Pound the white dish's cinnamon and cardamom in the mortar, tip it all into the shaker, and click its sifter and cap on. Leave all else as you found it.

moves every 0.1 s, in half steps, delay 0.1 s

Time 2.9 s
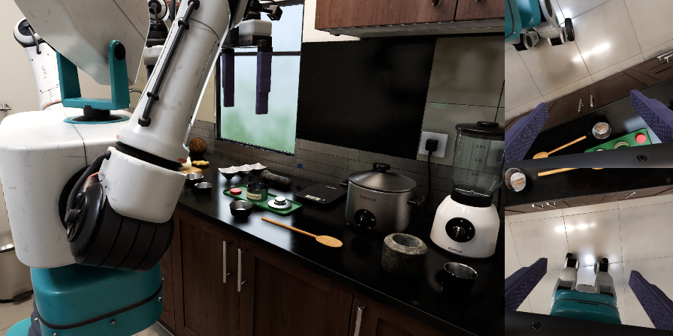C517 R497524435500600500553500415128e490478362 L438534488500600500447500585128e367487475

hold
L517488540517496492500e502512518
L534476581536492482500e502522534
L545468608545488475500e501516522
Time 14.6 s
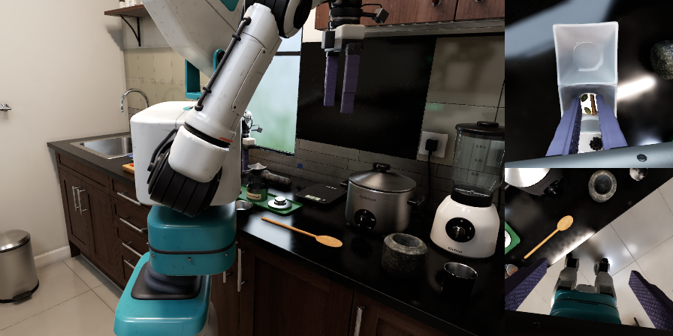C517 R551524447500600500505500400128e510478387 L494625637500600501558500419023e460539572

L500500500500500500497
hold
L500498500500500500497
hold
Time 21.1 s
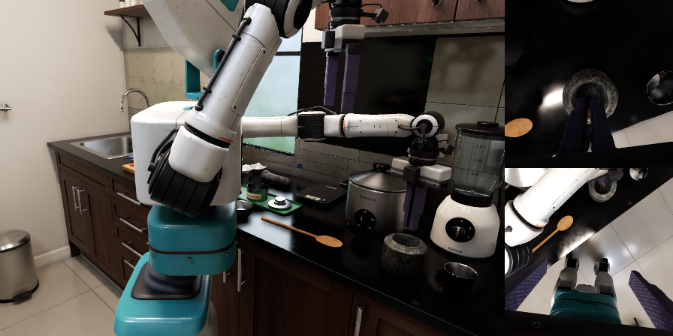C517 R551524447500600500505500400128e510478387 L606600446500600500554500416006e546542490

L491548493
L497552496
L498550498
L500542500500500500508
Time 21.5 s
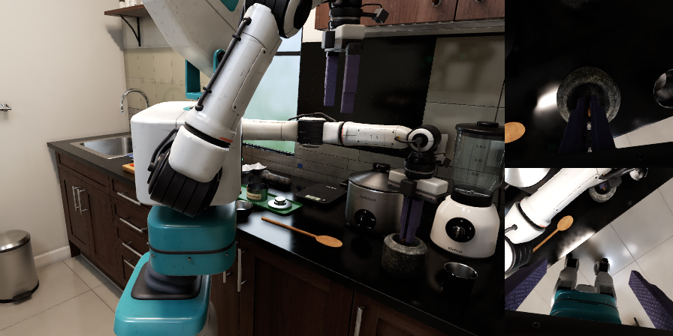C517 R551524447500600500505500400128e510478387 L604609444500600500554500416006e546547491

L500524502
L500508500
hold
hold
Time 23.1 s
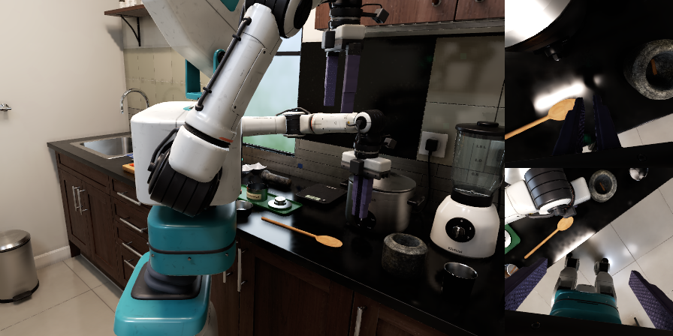C517 R551524447500600500505500400128e510478387 L578602471501600500555499416014e536547533

L419500601
L423500603500498504500
L424502605
L426502608
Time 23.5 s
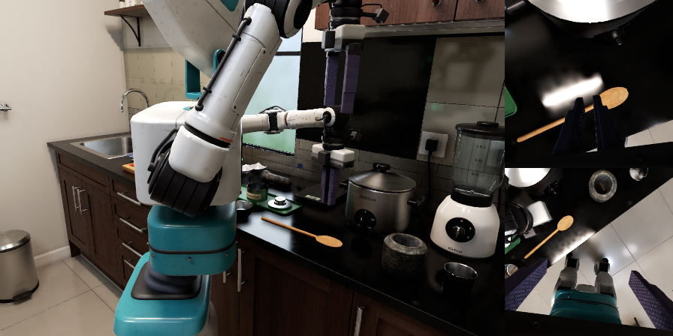C517 R551524447500600500505500400128e510478387 L561602493501600499555499417014e518549555

L426500608
L428500608
L428500608502498502503
L432500608
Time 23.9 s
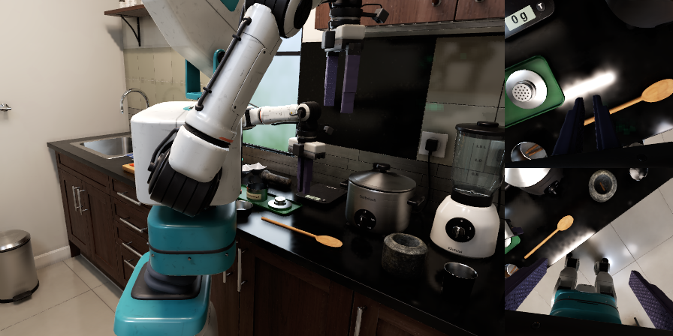C517 R551524447500600500505500400128e510478387 L545602517500600499555499417014e492548569

L434500609
L436500611
L438500611
L439500613e395488485
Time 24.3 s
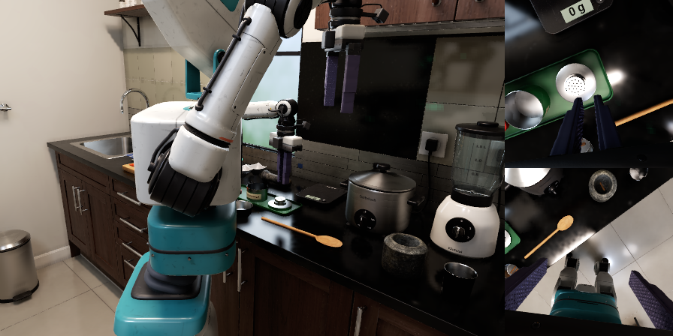C517 R551524447500600500505500400128e510478387 L530602541500600499556500417017e463544573

L441500614500498500500e412492479
L443500614e428496479
L443500614
L447500614
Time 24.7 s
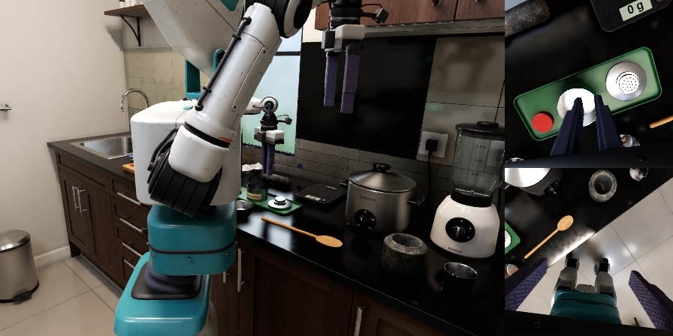C517 R551524447500600500505500400128e510478387 L519602562500600499557499418017e442542568

L449500617
L451500617
L453500617e500502500
L455500619502498500500e511506505
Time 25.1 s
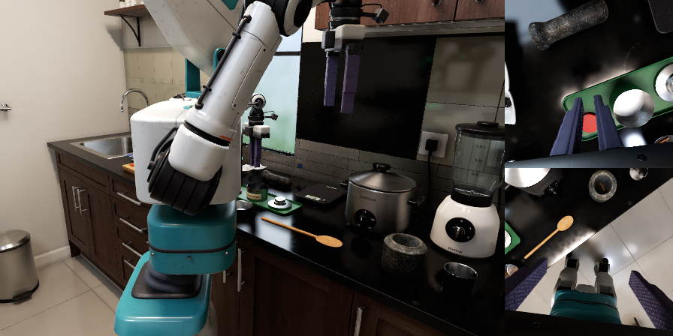C517 R551524447500600500505500400128e510477387 L506602591500600498557499418017e436540565

L459500620e525504511
L462498622e542500517
L468498623e560504522
L477500604
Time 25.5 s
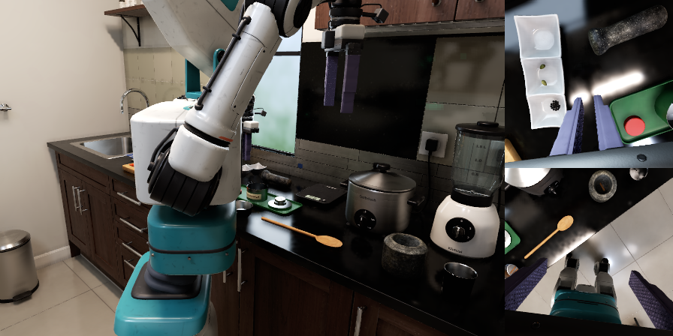C517 R551524447500600500505500400128e510478387 L496602617500600498558498419017e441541568

L486500579
L494500548
hold
L506500503
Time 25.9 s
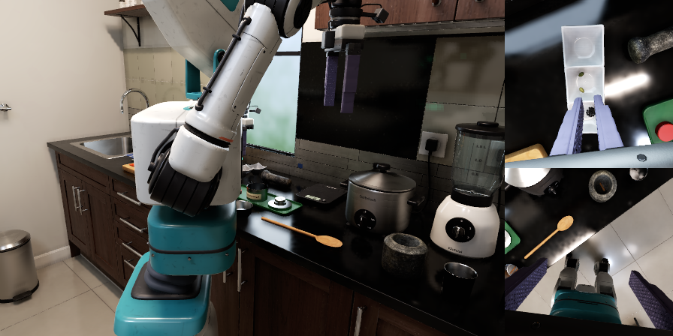C517 R551524447500600500505500400128e510478387 L491602635500600498558498419017e453542571

hold
hold
hold
hold
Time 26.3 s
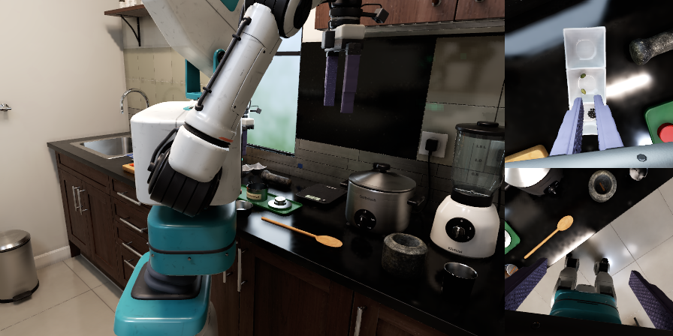C517 R551524447500600500505500400128e510478387 L492602635500600499558499418017e454542571

L502500500
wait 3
L503512504500502500500
L507528509500506500500
L512552518502510500500
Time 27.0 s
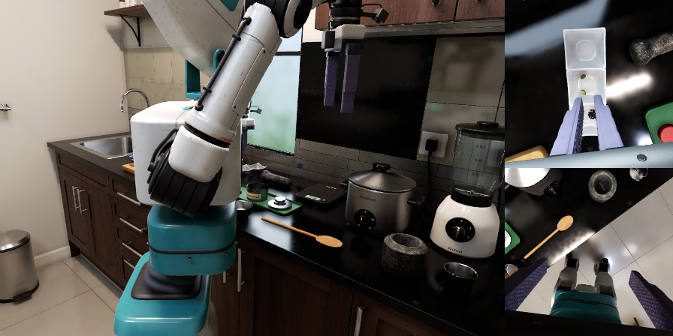C517 R551524447500600500505500400128e510478387 L492603636500600499557500418017e454542572

L513570522502512500500
L510570517500510500500
L505562511
L500548504502502500500
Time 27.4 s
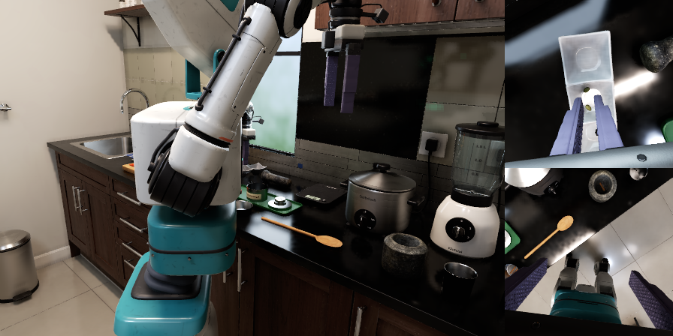C517 R551524447500600500505500400128e510478387 L495616639500600499551500414017e461544573

L500534500
L500520498
L504514497
hold
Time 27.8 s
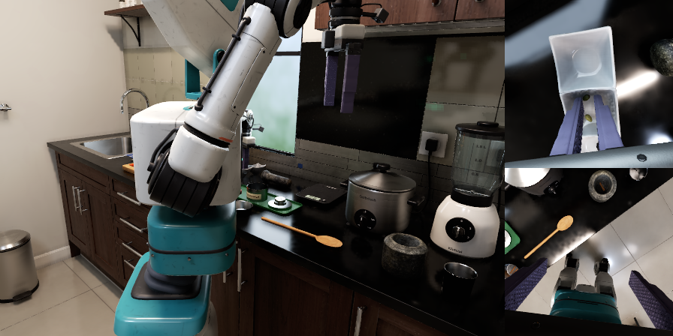C517 R551524447500600500505500400128e510478387 L494624640500600501550501414017e462545573

L502508496498500500497
hold
hold
hold
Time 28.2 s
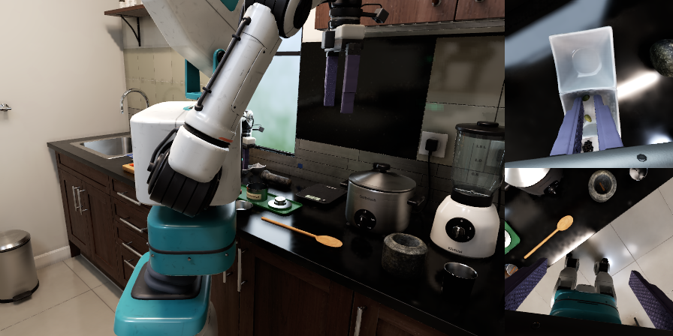C517 R551524447500600500505500400128e510478387 L495624639500600501550501414016e462545573

L502506500498500500497
hold
L504504499500500500497
hold
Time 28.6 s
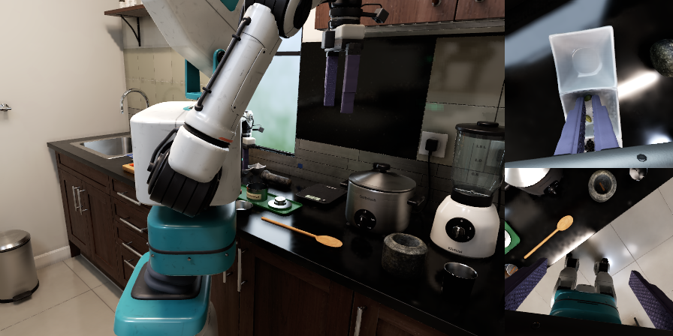C517 R551524447500600500505500400128e510478387 L495624639500600501551501414011e462545573

hold
hold
hold
hold
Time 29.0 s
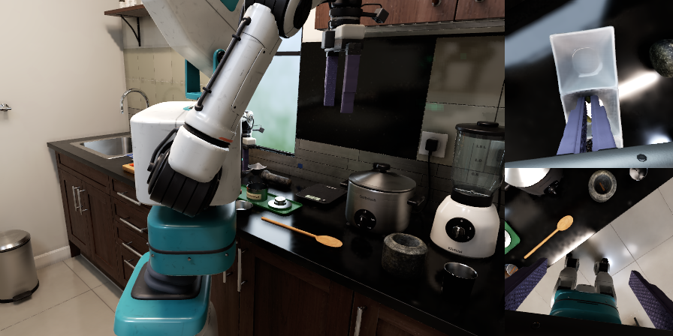C517 R551524447500600500505500400128e510478387 L495625639500600501551501414008e461545573

L494494497
L487488494
L479488491
L477494487498500500513
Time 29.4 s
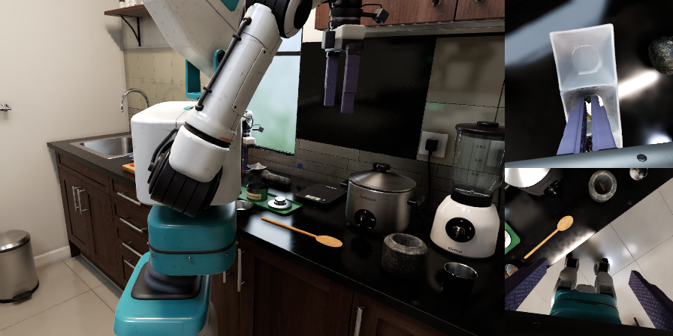C517 R552524447500600500505500400128e510478387 L494624638500600501550501414008e459544572

L485500492
L494500497500500500500
hold
hold
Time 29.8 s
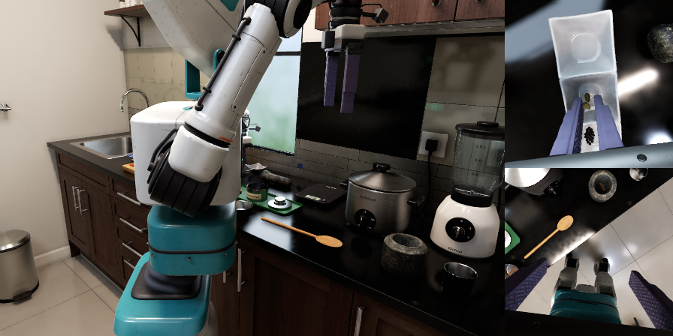C517 R551524447500600500505500400128e510478387 L490623637500600500550500414021e455543572

hold
hold
hold
hold
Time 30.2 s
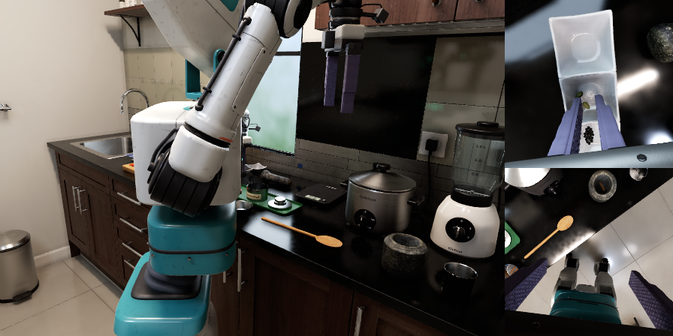C517 R551524447500600500505500400128e510478387 L490623637500600500550500414021e455543572

hold
L498502502
hold
hold
L500500500
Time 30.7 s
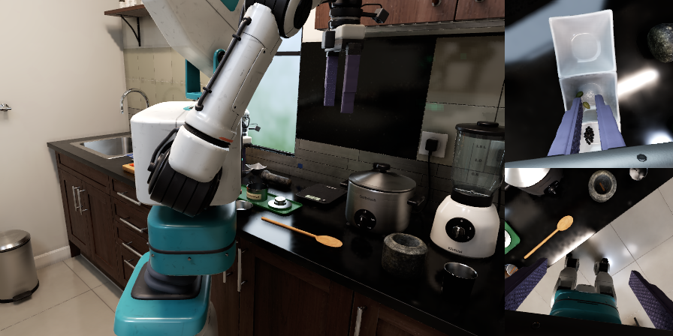C517 R551524447500600500505500400128e510478387 L490623637500600500550500414020e455543572

hold
hold
L498504500
L496508498500500500497
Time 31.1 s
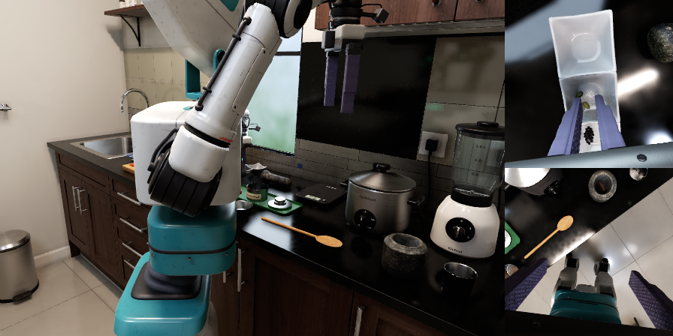C517 R551524447500600500505500400128e510478387 L490623637500600500550500414020e455543572

L499508494
L501508492
L503508490500500500497
L505506491
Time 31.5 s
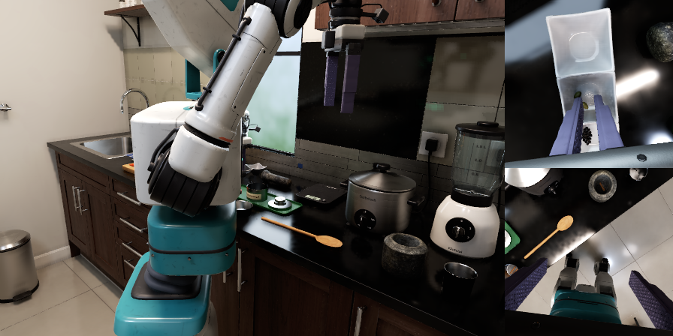C517 R551524447500600500505500400128e510478387 L490623636500600501550501414018e454542571

L509506495498500500500
L510508497
hold
L504508499500500500497
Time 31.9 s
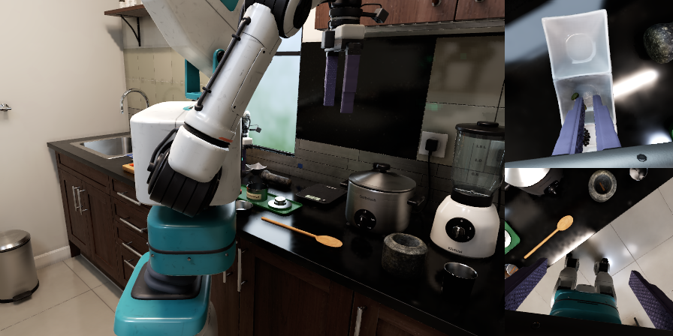C517 R551524447500600500505500400128e510478387 L491624635499600501551501414014e454542571

hold
L504508500498500500497
hold
L502506500500502500497
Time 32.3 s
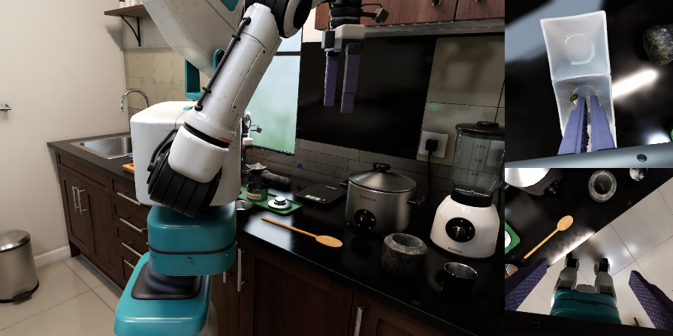C517 R551524446500600500505500400128e510478387 L492624635499600500551500414006e454543572

hold
hold
hold
hold
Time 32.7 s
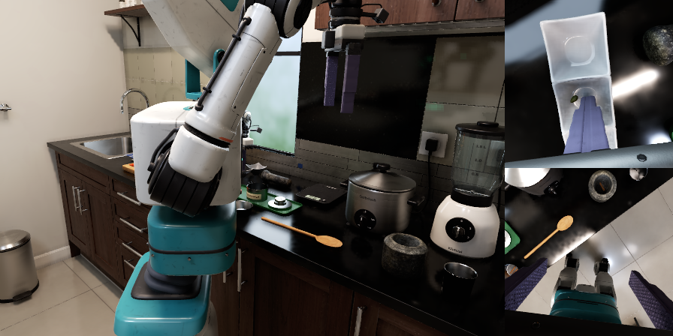C517 R551524447500600500505500400128e510478387 L492624635499600501550501413000e454543572

hold
L498488500e494506499
L498470500498500500508
L498460500
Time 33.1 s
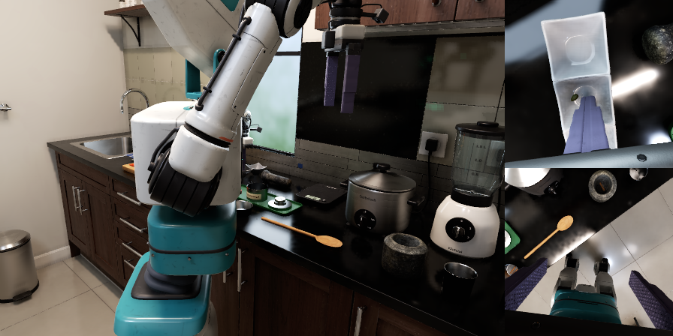C517 R551524447500600500505500400128e510478387 L492622635499600500550501413000e454543571

L490460497500500500518
L485464494
L481470494
L486484496
